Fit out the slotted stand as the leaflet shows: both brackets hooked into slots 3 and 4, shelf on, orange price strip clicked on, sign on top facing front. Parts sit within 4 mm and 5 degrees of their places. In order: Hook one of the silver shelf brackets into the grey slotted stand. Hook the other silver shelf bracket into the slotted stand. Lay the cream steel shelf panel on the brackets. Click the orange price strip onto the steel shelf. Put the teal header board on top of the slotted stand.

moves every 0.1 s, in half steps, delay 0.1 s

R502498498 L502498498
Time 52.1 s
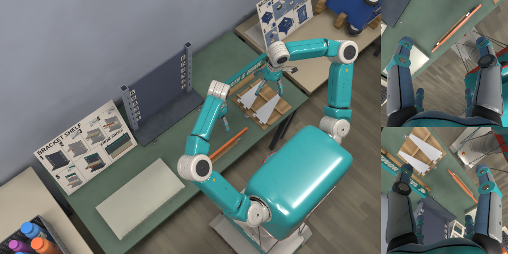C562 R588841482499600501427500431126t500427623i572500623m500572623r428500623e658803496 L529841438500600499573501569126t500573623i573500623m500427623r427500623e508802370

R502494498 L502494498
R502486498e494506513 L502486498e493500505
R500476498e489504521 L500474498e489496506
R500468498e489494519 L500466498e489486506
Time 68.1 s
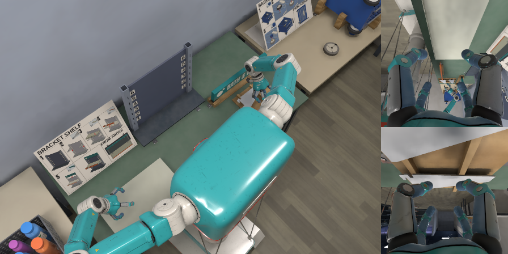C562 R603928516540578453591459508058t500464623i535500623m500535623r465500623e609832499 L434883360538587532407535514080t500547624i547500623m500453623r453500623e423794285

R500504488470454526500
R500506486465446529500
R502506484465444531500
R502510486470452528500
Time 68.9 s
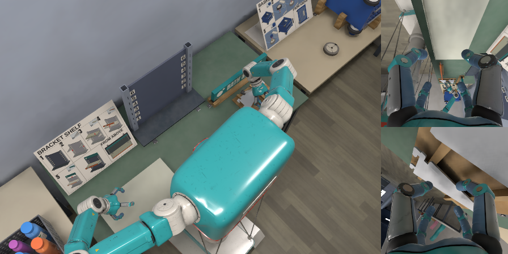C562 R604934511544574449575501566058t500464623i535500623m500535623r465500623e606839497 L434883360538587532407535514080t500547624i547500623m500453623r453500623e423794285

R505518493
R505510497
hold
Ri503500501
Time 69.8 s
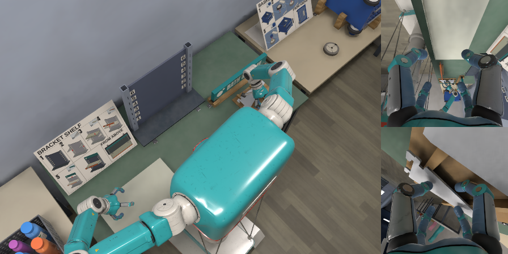C562 R605937509543575450575501566058t500464623i533500622m500535623r465500623e605842496 L434883360538587532407535514080t500547624i547500623m500453623r453500623e423794285

R521498479
R516494484496500499500i507500501
R509484493493500503500i507500501
R504474499491500507500i506500501
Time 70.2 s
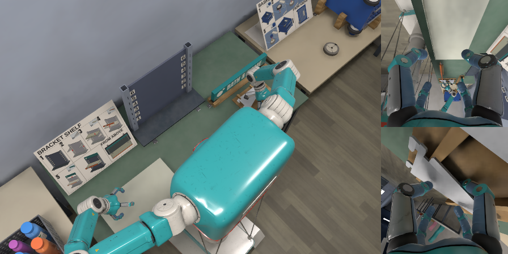C562 R608936506543574449575502566058t500464623i537500623m500535623r465500623e609839495 L434883360538587532407535514080t500547624i547500623m500453623r453500623e423794285

R506468503490500511500
R508468503489496517500i500500501
R512468502491492521500i498500500
R518470499496492526500i496500499
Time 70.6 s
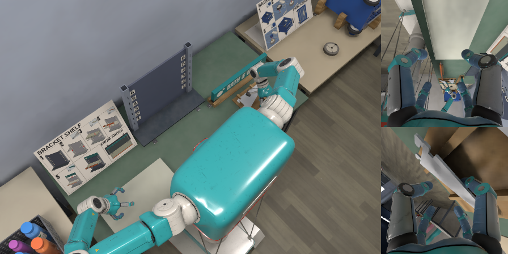C562 R609931506537574444572515567058t500464623i543500625m500535623r465500623e613835496 L434883360538587532407535514080t500547624i547500623m500453623r453500623e423794285

R525474494503494533500i494500499
R532480487508496540500i493500499
R535486483512500542500i494500499
R533496481515504547500i494500499
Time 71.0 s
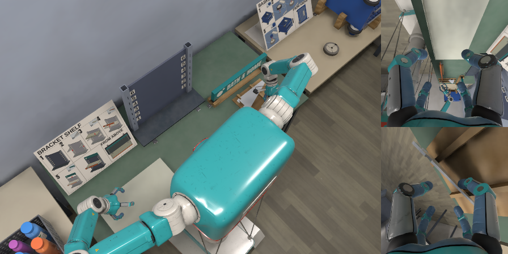C562 R616926504515585449563531571058t500464623i538500624m500535623r465500623e628823492 L434883360538587532407535514080t500547624i547500623m500453623r453500623e423794285

R532510478515506551500
R529518480513506550500
R522524485511506550500
R516522490506504543500t500504500i495500500m500496500r504500500
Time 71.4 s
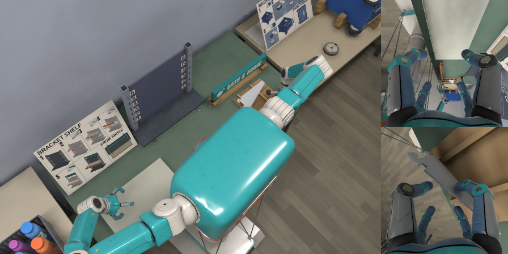C562 R620929501485589457553544573058t500464623i534500623m500535623r465500623e636819486 L434883360538587532407535514080t500547624i547500623m500453623r453500623e423794285

R511516494499502534500
R502510498494502523500t500504500i495500500m500496500r505500500
R492504501494502515500t500504500i495500500m500496500r504500500
R485500504495502509500t500504500i495500500m500496500r504500500
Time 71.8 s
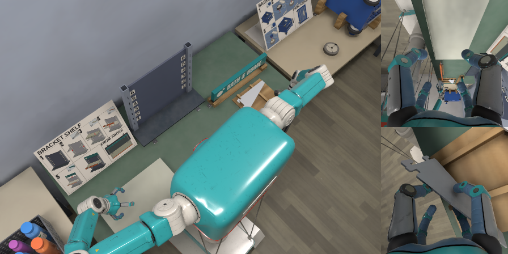C562 R621933500463582457543556571049t500469623i528500623m500531623r469500623e639829481 L434883360538587532407535514080t500547624i547500623m500453623r453500623e423794285

R485498508499504506500t500504500i495500500m500496500r504500500
R487498508503504507500t500504500i495500500m500496500r504500500
R489498506503502507500t500504500i495500500m500496500r504500500
R493498503503502505500t500504500i495500500m500496500r504500500
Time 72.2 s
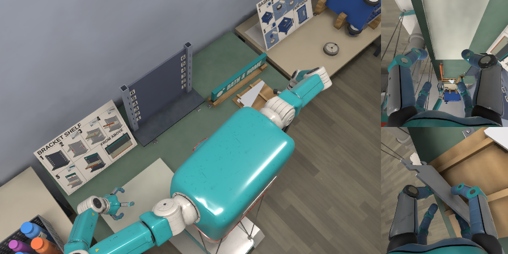C562 R618933501458581458542558570040t500474623i523500623m500527623r473500623e639831480 L434883360538587532407535514080t500547624i547500623m500453623r453500623e423794285

R496498501t500504500i495500500m500496500r504500500
Rt500504500i495500500m500496500r504500500
Rt500504500i495500500m500496500r504500500
Rt500504500i495500500m500496500r504500500
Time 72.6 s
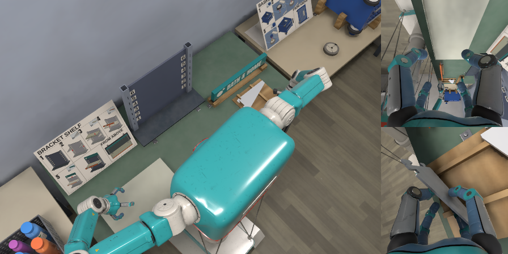C562 R617933502457581459542558570029t500479623i517500623m500522623r478500623e639831480 L434883360538587532407535514080t500547624i547500623m500453623r453500623e423794285

Rt500504500i495500500m500496500r504500500
Rt500504500i500500499m500496500r504500500
Rt500504500i500500499m500496500r505500500
Rt500504500m500495500r505500500
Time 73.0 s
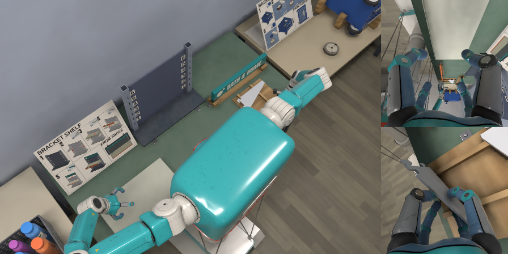C562 R617933502457581459542558570021t500483623i516500624m500518623r482500623e639831480 L434883360538587532407535514080t500547624i547500623m500453623r453500623e423794285

Rt500504500m500495500r505500500
Rt500504500m500495500r505500500
Rt500505500m500495500r505500500
Rt500505500m500495500r505500500
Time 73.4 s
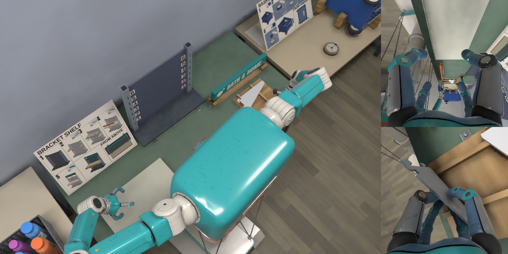C562 R617933502457581459542558570011t500488623i516500623m500513623r488500623e639831480 L434883360538587532407535514080t500547624i547500623m500453623r453500623e423794285

Rt500505500m500495500r505500500
Rt500505500m500495500r505500500
Rt500505500m500494500r506500500
Rt500506496i491500496m500491495r510500494
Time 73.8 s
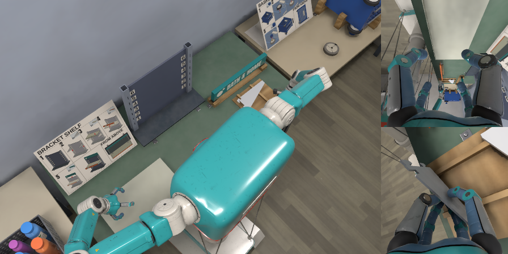C562 R617933502457581459542558570001t500493624i516500623m500508624r492500624e639831480 L434883360538587532407535514080t500547624i547500623m500453623r453500623e423794285

Rt500518486i473500483m500474479r528500478
Rt500527475i462500467m500464461r538500459
Rt500524480i467500472m500467467r536500465
Rt500521483i471500477m500470473r533500470
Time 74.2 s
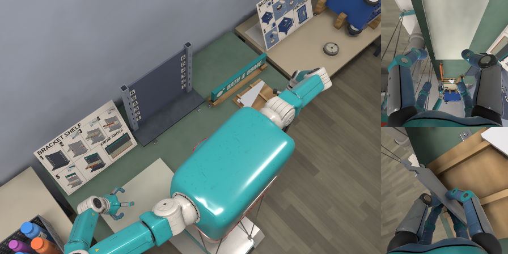C562 R617933502457581459542558570000t500496621i511500621m500504621r494500623e639831480 L434883360538587532407535514080t500547624i547500623m500453623r453500623e423794285

hold
hold
R500492502e497494506
R497486504e499492508
R491478509496502497500e496484512
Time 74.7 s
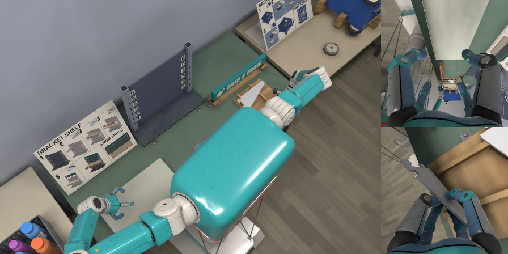C562 R617932502457581459542558570000t500496621i511500621m500504622r494500623e639831481 L434883360538587532407535514080t500547624i547500623m500453623r453500623e423794285

R480470515491506493500
R461462529484510485500t500524480i468500472m500467468r536500465
R448456539477514478500t500526477i465500467m500465462r538500459
R435454545472520474500t500528473i463500462m500463456r540500453
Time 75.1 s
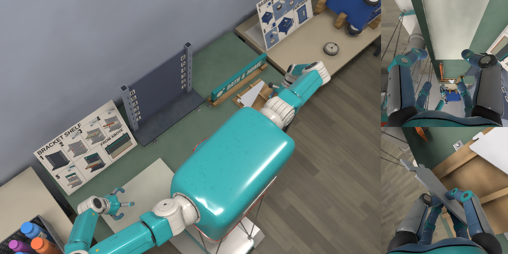C562 R611926507461580454550560562000t500496621i511500621m500504621r494500623e636827484 L434883360538587532407535514080t500547624i547500623m500453623r453500623e423794285

R426454546470524471500
R420454535474526472500m500463457
R416452520482528473500r540500454
R413450503493530477500
